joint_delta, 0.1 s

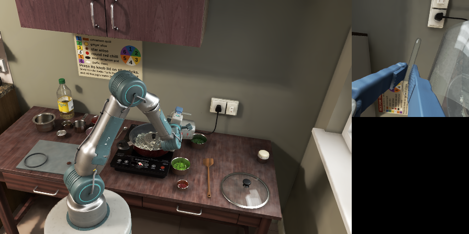R joints 70 23 130 -49 -74 -59, 399 -475 332, 92 -39 4, 11 16 -98, 8. Torso joints 118. Base. Camera -858 -83 1142, 81 -24 -54, -26 -97 5

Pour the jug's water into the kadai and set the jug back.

R492493516506486453492 B500500500
